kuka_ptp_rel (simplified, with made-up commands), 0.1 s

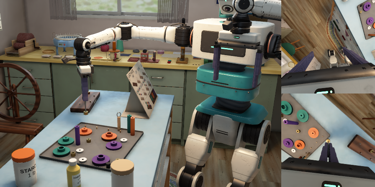R joints 96 76 -102 78 -87 85 38, 445 -543 893, 0 0 -100, -59 -81 0, 6. L joints 122 39 -96 102 -62 99 -116, 410 161 1101, 0 0 -100, 0 -100 0, 128. Torso joints 348. Base. Camera 1489 536 1419, -77 -55 -32, -59 81 1

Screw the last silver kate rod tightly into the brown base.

R: PTP_REL {A1 -0.23, A2 0.49, A3 0.20, A4 -0.24, A5 -0.06, A6 -0.03, A7 -4.77}
R: GRIP(0.4)
